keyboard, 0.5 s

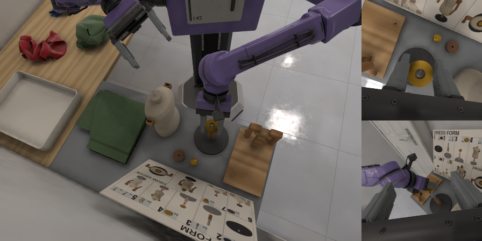R -121 375 346, 56 36 -75, -83 32 -47, 94. L 26 603 218, -8 91 -41, -98 0 19, 40. Base. Camera 1559, -11 92 38, 99 12 0

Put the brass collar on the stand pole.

L> f5 w4 e1 x10
